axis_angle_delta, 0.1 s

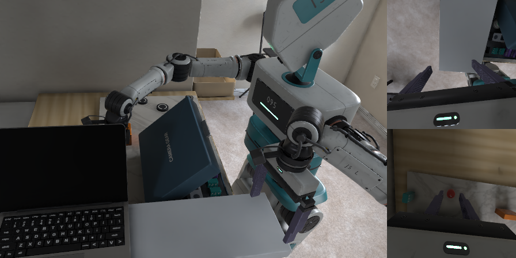R 640 -115 973, 13 -3 -99, -22 -98 0, 50. L 350 320 1147, 0 0 -100, 0 -100 0, 128. Base. Camera 770 664 1749, -38 -70 -61, -91 40 10

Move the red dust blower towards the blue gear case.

right position: 0.0 0.0 -0.3
left position: 0.0 0.0 0.0
base: 0.0 0.0 0.0
